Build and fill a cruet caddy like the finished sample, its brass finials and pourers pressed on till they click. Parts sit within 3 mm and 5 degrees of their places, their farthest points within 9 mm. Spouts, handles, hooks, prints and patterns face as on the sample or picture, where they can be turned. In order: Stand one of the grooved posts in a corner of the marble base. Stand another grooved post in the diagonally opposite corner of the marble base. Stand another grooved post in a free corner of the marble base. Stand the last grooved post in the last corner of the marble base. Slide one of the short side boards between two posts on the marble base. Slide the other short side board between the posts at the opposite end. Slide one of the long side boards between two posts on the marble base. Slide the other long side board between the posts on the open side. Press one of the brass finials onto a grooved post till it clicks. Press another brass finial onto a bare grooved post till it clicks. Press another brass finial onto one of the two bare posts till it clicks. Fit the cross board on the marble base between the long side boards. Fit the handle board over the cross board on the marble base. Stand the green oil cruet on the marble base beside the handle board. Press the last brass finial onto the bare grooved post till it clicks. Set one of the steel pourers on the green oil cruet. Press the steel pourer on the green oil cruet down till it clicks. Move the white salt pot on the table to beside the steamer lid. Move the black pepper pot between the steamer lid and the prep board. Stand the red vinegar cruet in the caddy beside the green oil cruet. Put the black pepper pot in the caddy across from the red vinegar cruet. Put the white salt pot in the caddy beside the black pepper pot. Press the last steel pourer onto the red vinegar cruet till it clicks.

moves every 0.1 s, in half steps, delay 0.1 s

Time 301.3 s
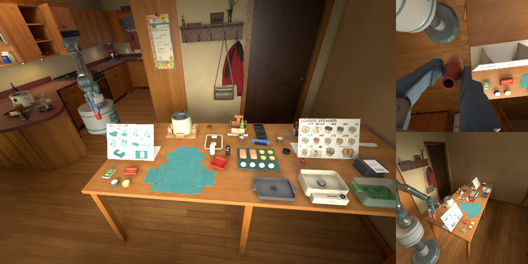C533 R278646580500600500585500448040e241522646

B500544500
B500539499
B500534500
B500530500
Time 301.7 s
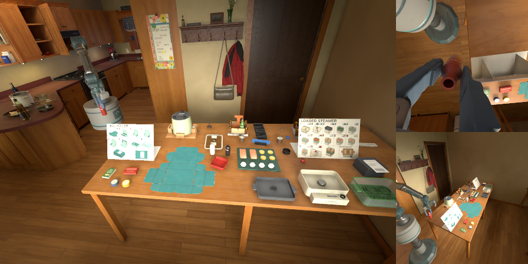C533 R280646596500600500585500448040e243522660

B500526500
B500520499
B500515500
B500510500
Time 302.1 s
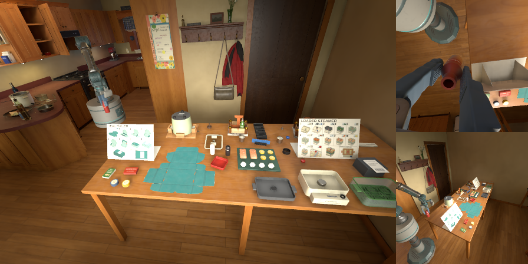C533 R282646607500600500585500448040e245522672

hold
B500502498
B500504493
B501509486
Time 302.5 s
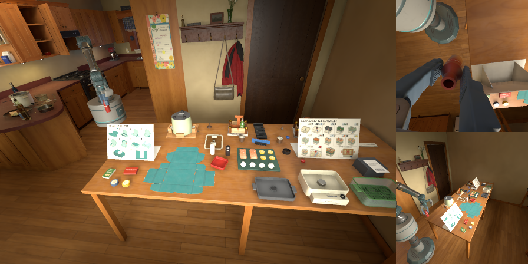C533 R282646609500600500585500447040e245522674

B501514479
B500518472
B500522465
B501525459
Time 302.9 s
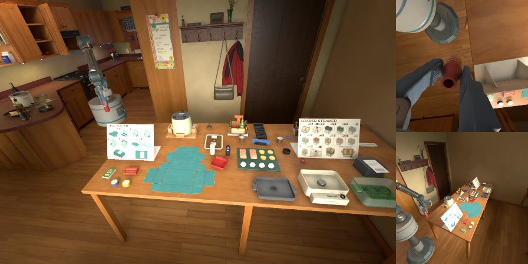C533 R278646611500600500582500443040e245522678

B502529453
B502533448
B502537442
B502540437
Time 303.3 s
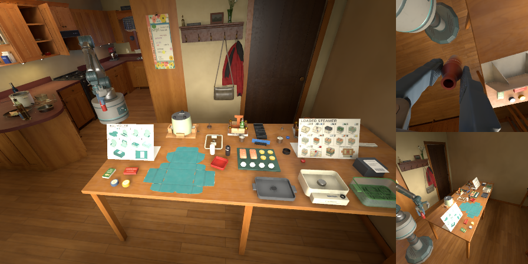C533 R267646617500600500572500431040e245522690

B502543432
B503545428
B503547424
B503550421
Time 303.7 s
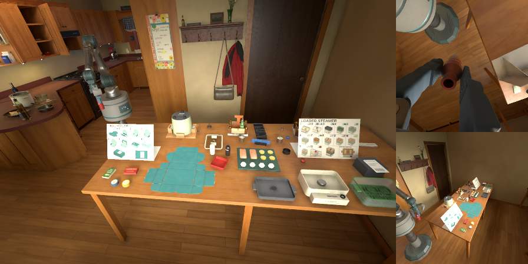C533 R256646627500600500559500419040e247522700

B504552418
B504553416
B504554414
B504554413
